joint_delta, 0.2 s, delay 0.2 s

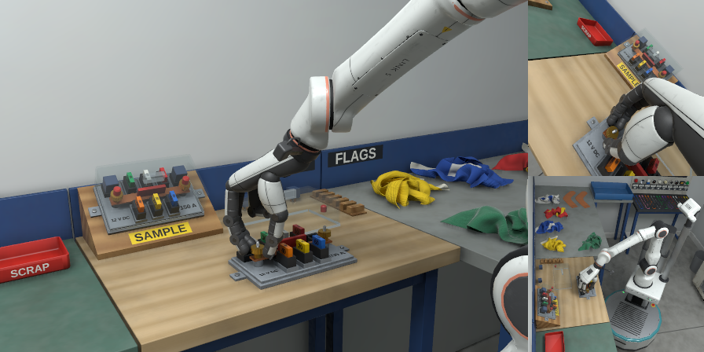R joints 48 -4 127 22 28 -51, 438 -329 54, 0 0 -100, 88 -48 0, 26, tips 21 42 177, 34 89 178, 9 90 178, -14 57 94, -30 55 85. Torso joints 402. Base. Camera 310 536 415, 12 -96 -26, -99 -12 -2

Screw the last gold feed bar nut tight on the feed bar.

R540525477601594235489t500508500i500496500m500496500r500500499l500500500 B500500500
